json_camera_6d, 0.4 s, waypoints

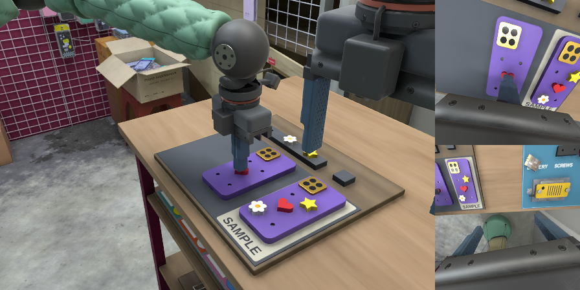R 131 17 314, 3 85 52, 65 38 -66, 110. L 42 33 666, 3 85 52, 54 42 -73, 0. Camera 426, -3 -85 -52
{"right": {"position": [0.131, 0.017, 0.314], "rotation": [0.763, -0.358, 0.539, 0.646, 0.381, -0.661], "gripper": 0.110}, "left": {"position": [0.042, 0.033, 0.666], "rotation": [0.842, -0.306, 0.445, 0.539, 0.423, -0.728], "gripper": 0.000}}

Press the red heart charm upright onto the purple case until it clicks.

{"right": {"position": [0.130, 0.016, 0.313], "rotation": [0.763, -0.357, 0.539, 0.646, 0.382, -0.661], "gripper": 0.110}, "left": {"position": [0.041, 0.051, 0.677], "rotation": [0.842, -0.303, 0.447, 0.539, 0.425, -0.727], "gripper": 0.000}}
